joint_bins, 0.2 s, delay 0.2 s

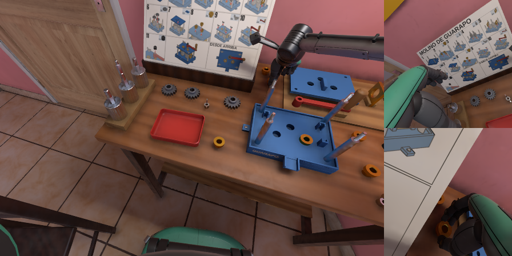R joints 103 32 -115 71 61 -57 82, 687 -226 849, 3 0 -100, 89 -45 2, 24, tips 15 27 124, 24 66 125, 6 66 125, -10 40 63, -21 39 56. L joints 127 41 -82 99 84 -93 57, 519 115 1198, 0 0 -100, -100 0 0, 96, tips 15 12 123, 21 -106 124, 4 -106 125, -13 -107 122, -28 -104 102. Torso joints 225. Base. Head 6 46. Camera 142 9 1264, 58 8 -81, 11 -99 -2

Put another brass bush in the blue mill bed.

145 148 128 162 131 124 117 24 128 128 128 128 128 128 128 128 128 128 128 127 128 128 127 127 128 128 128 128 128 128 255 128 128 128 128 128 128 128 128 128 128 128 128 128 128 128 129 128 128 128 128 128
